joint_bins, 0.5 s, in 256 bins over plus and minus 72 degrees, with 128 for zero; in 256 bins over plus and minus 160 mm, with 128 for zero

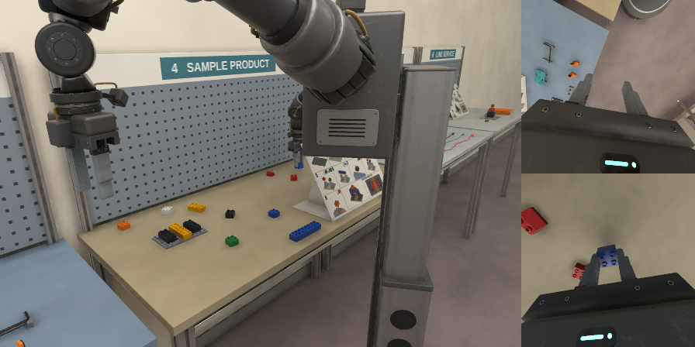R joints 62 78 -122 54 -33 26 -62, 256 -789 54, 0 0 -100, -60 -80 0, 31. L joints 137 55 -136 117 -74 19 -146, 439 420 380, 0 0 -100, -93 36 0, 54. Torso joints 930. Base. Camera 53 870 575, 22 -92 -32, -97 -23 -3

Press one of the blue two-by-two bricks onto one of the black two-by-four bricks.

132 130 130 137 124 120 129 0 128 128 128 128 128 128 128 124 128 128 128 128
